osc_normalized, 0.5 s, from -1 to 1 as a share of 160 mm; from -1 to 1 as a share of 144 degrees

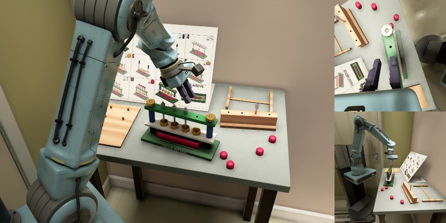R 506 84 189, 20 -44 -88, -92 -40 -1, 21. Base. Camera -27 -457 736, 50 60 -62, 75 -66 -3

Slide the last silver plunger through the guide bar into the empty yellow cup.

[0.615, -0.242, -0.071, 0.036, 0.015, 0.000, 0.42, 0.000, 0.000, 0.000]
